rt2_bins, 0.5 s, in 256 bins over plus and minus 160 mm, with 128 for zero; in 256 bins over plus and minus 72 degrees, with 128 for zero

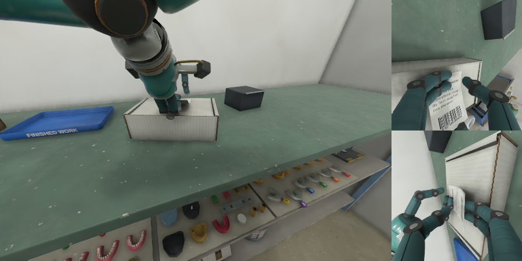R 525 58 974, 81 -3 -58, -58 -2 -81, 24, tips 0 -21 145, 12 21 146, -12 20 147. L 612 49 959, 1 -59 -81, -6 -81 59, 19, tips 0 19 145, 12 -17 146, -12 -17 146. Base. Head 0 30. Camera 198 0 1061, 87 0 -50, 0 -100 0

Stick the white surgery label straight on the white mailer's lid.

0 122 128 128 128 129 128 207 128 128 128 128 128 128 128 128 128 128 128 128 128 128 128 195 128 128 128 128 128 128 128 126 129 128 128 128 128 128
